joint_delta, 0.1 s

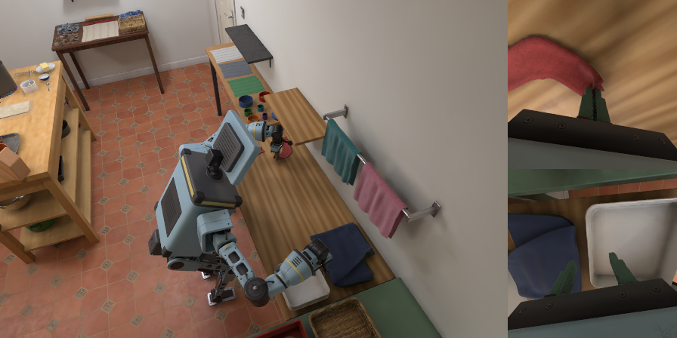R joints 115 83 -72 101 -92 91 -83, 477 -514 891, 15 0 -99, -97 -18 -14, 60. L joints 111 46 -77 77 81 -92 -16, 607 345 801, 0 0 -100, -72 -70 0, 3. Torso joints 316. Base. Camera 17 -1094 2349, 19 65 -73, 94 -33 -4

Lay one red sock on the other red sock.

L493509505574503490565497 B500500500
